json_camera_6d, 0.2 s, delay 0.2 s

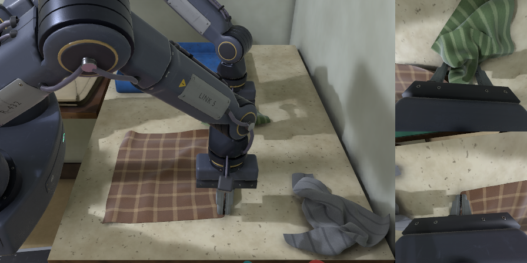R 52 150 809, -1 80 59, -100 -1 0, 3. L 79 -12 1026, 0 81 59, 100 0 0, 65. Base. Camera 611, 0 -81 -59
{"right": {"position": [0.052, 0.150, 0.809], "rotation": [-0.010, 0.594, -0.805, -1.000, -0.013, 0.003], "gripper": 0.003}, "left": {"position": [0.079, -0.012, 1.026], "rotation": [0.003, -0.591, 0.807, 1.000, 0.002, -0.002], "gripper": 0.065}, "base": [0.000, 0.000, 0.000]}

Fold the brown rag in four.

{"right": {"position": [0.052, 0.153, 0.810], "rotation": [-0.012, 0.593, -0.805, -1.000, -0.014, 0.004], "gripper": 0.006}, "left": {"position": [0.080, -0.012, 1.026], "rotation": [0.003, -0.591, 0.806, 1.000, 0.002, -0.002], "gripper": 0.038}, "base": [0.000, 0.000, 0.000]}
